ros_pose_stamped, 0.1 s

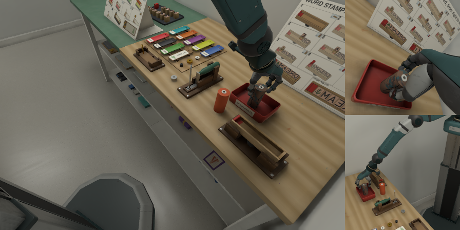R 581 -475 80, 0 0 -100, 72 -69 0, 51, tips 15 14 124, 24 80 125, 6 80 125. Base. Camera 44 -433 502, 55 31 -78, 48 -88 -1
pose: {position: {x: 0.5809, y: -0.4751, z: 0.0799}, orientation: {x: -0.920, y: -0.391, z: -0.002, w: 0.001}}
gripper: {position: 0.0510}
thumb: {thumb_x: 0.0147, thumb_y: 0.0135, thumb_z: 0.1242}
index: {index_x: 0.0238, index_y: 0.0796, index_z: 0.1251}
middle: {middle_x: 0.0059, middle_y: 0.0795, middle_z: 0.1252}
base: {forward: 0.0000, left: 0.0000, turn_left: 0.000}

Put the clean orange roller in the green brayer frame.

pose: {position: {x: 0.5809, y: -0.4752, z: 0.0907}, orientation: {x: -0.921, y: -0.390, z: -0.001, w: 0.001}}
gripper: {position: 0.0506}
thumb: {thumb_x: 0.0147, thumb_y: 0.0145, thumb_z: 0.1242}
index: {index_x: 0.0237, index_y: 0.0803, index_z: 0.1251}
middle: {middle_x: 0.0058, middle_y: 0.0804, middle_z: 0.1252}
